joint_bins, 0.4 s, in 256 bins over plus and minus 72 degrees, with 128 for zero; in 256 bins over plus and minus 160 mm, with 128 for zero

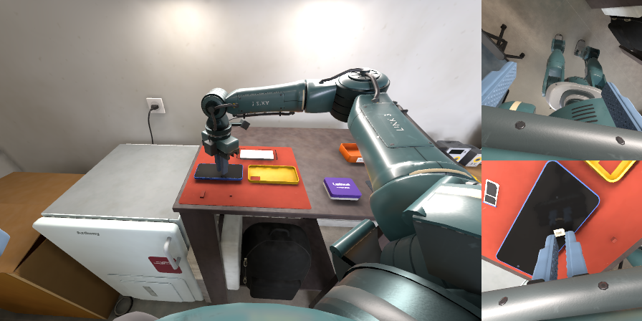R joints 105 41 -108 93 -79 82 -56, 495 -204 44, -1 0 -100, -96 -27 0, 11. L joints 146 44 -95 121 -38 98 -101, 250 144 278, 0 0 -100, 0 -100 0, 110. Torso joints 479. Base. Head -30 38. Camera 104 -44 399, 68 -40 -61, -51 -86 0

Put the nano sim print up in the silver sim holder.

125 120 125 91 133 129 149 21 128 128 128 128 128 128 128 255 129 128 128 128 128 128
